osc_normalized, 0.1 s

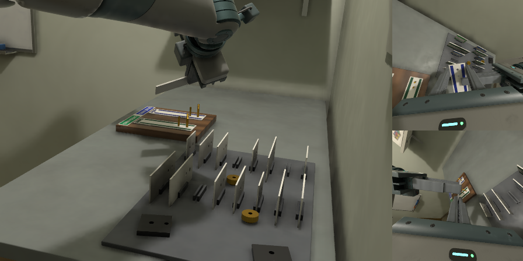R 585 -284 180, 20 83 -52, 24 -55 -80, 1. L 625 -265 189, 25 -55 -80, -19 -84 51, 49. Base. Camera 292 -1109 338, 33 89 -30, 94 -33 6

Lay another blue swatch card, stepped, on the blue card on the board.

[-0.002, -0.001, 0.001, 0.000, 0.000, 0.000, 0.99, 0.000, 0.000, 0.000, 0.000, 0.000, 0.000, 0.30, 0.000, 0.000, 0.000]
